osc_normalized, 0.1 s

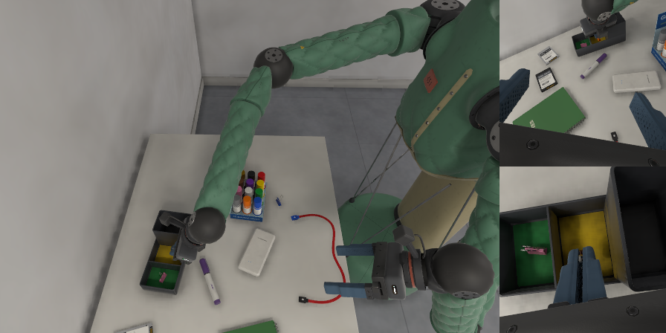R 914 300 56, 53 -10 -84, -15 -99 3, 3. L 537 468 297, 85 -25 -46, -46 -77 -43, 110. Base. Camera 727 701 917, -4 -63 -78, -100 6 0

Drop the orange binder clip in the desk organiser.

[0.008, -0.001, -0.039, 0.005, 0.003, -0.001, 1.00, 0.000, 0.000, 0.000, 0.000, 0.000, 0.000, -1.00, 0.000, 0.000, 0.000]
